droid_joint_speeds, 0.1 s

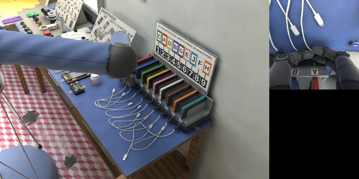R joints 88 47 -111 107 -55 -18 54, 776 -239 22, 27 10 -96, -4 99 9, 1, tips 0 -13 158, 15 4 158, -15 17 162. Torso joints 716. Base. Camera 108 -1206 1001, 45 60 -66, 81 -59 1

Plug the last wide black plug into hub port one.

[0.00, 0.03, 0.00, 0.07, -0.01, -0.03, 0.02, 1.00, 0.000, 0.000, 0.000, 0.000, 0.000, 0.000, 0.000, 0.000, 0.000, 0.000, 0.000, 0.000, 0.00]
